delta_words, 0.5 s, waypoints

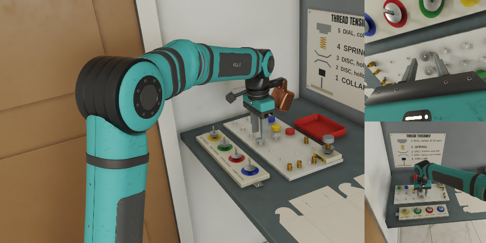R 171 546 994, 0 100 0, -34 0 94, 42. Camera 600, -6 43 90, 99 14 0

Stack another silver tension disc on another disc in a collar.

R down 21 tipaway 0
